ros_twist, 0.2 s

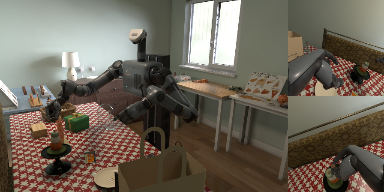R 705 22 275, 27 71 -65, 79 -55 -28, 1, tips 18 34 123, 24 57 124, 6 45 63, -14 42 56. L 489 338 314, 33 -69 -64, -90 -43 0, 30, tips 17 -15 123, 26 -78 125, 6 -44 75, -13 -40 67. Base. Camera 1078 1174 715, -64 -72 -27, -75 67 1

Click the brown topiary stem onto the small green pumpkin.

right_twist: {linear: {x: 0.048, y: 0.130, z: -0.041}, angular: {x: 0.02, y: -0.01, z: 0.05}}
right_gripper: {position: 0.000}
right_thumb: {thumb_x: 0.000, thumb_y: 0.000, thumb_z: 0.000}
right_index: {index_x: 0.000, index_y: 0.000, index_z: 0.000}
right_middle: {middle_x: 0.000, middle_y: 0.000, middle_z: 0.000}
right_ring: {ring_x: 0.000, ring_y: 0.000, ring_z: 0.000}
left_twist: {linear: {x: 0.000, y: 0.000, z: 0.000}, angular: {x: 0.00, y: 0.00, z: 0.00}}
left_gripper: {position: 0.030}
left_thumb: {thumb_x: 0.000, thumb_y: 0.000, thumb_z: 0.000}
left_index: {index_x: 0.000, index_y: 0.000, index_z: 0.000}
left_middle: {middle_x: 0.000, middle_y: 0.000, middle_z: 0.000}
left_ring: {ring_x: 0.000, ring_y: 0.000, ring_z: 0.000}
cmd_vel: {linear: {x: 0.000, y: 0.000}, angular: {z: 0.00}}
